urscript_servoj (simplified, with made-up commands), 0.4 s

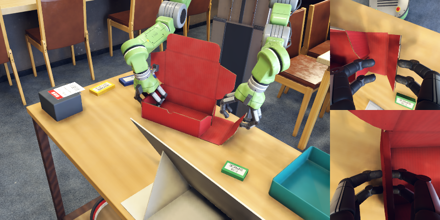R joints -6 15 28 44 141 131 48, 488 -113 18, -30 12 -95, -1 99 13, 6, tips 18 -11 128, 18 11 127, -18 11 126, -18 -11 126. L joints 13 -7 36 74 149 134 37, 474 209 68, 3 -31 -95, -7 95 -31, 44, tips 19 32 130, 18 -28 130, -18 -27 130, -18 30 129. Torso joints 759. Base. Camera 1336 441 672, -72 -42 -56, -53 85 4
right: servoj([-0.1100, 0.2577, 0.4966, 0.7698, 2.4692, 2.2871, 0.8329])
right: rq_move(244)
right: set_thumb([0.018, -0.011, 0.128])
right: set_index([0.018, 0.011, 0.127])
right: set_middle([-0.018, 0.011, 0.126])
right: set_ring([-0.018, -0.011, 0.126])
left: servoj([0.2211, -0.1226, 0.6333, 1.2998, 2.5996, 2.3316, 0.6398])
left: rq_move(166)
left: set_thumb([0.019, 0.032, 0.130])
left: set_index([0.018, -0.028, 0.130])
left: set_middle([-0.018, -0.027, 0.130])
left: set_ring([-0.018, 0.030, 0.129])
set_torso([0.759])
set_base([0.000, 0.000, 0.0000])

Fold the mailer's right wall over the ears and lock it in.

right: servoj([-0.1107, 0.2735, 0.4727, 0.7543, 2.4860, 2.2693, 0.8399])
right: rq_move(255)
right: set_thumb([0.019, 0.000, 0.121])
right: set_index([0.018, -0.007, 0.117])
right: set_middle([-0.018, -0.004, 0.118])
right: set_ring([-0.018, 0.005, 0.118])
left: servoj([0.1992, -0.1217, 0.6223, 1.3048, 2.6092, 2.3164, 0.6693])
left: rq_move(172)
left: set_thumb([0.019, 0.030, 0.131])
left: set_middle([-0.018, -0.028, 0.130])
left: set_ring([-0.018, 0.028, 0.130])
set_torso([0.758])
set_base([0.000, 0.000, -0.0001])
